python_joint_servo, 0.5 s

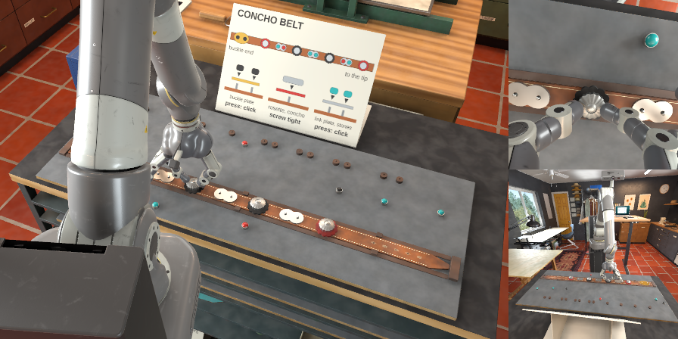R joints 3 31 -1 127 -4 25 -89, 478 -25 47, 0 1 -100, 22 98 1, 19, tips 0 -24 175, 30 103 172, 0 19 177, -30 106 171. Torso joints 829. Base. Camera -344 -231 958, 69 5 -73, 7 -100 1
arm.servo_j([0.050, 0.550, -0.014, 2.211, -0.077, 0.440, -1.558])
arm.gripper.move(0.019)
arm.move_thumb(0.000, -0.024, 0.175)
arm.move_index(0.030, 0.103, 0.172)
arm.move_middle(0.000, 0.019, 0.177)
arm.move_ring(-0.030, 0.106, 0.171)
torso.move(0.829)
base.move(0.000, 0.000, 0.000)

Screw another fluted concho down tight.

arm.servo_j([-0.200, 0.579, -0.294, 2.204, 0.287, 0.477, -0.736])
arm.gripper.move(0.004)
arm.move_thumb(0.000, -0.022, 0.174)
arm.move_index(0.030, 0.100, 0.174)
arm.move_middle(0.000, 0.016, 0.176)
arm.move_ring(-0.030, 0.100, 0.174)
